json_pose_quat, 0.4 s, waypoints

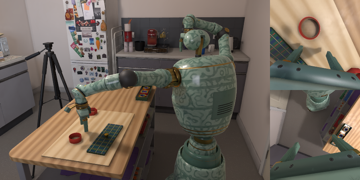R 387 -140 394, 0 0 -100, 0 100 0, 110. L 208 735 65, 1 0 -100, 100 0 1, 79. Base. Camera -877 953 695, 83 -42 -36, -46 -89 -2
{"right": {"position": [0.387, -0.140, 0.394], "rotation": [0.002, 0.000, -1.000, -0.002], "gripper": 0.110}, "left": {"position": [0.208, 0.735, 0.065], "rotation": [0.003, 0.708, 0.706, 0.002], "gripper": 0.079}, "base": [0.000, 0.000, 0.000]}

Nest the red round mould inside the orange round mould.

{"left": {"position": [0.174, 0.792, 0.059], "rotation": [0.000, 0.678, 0.735, 0.004]}}
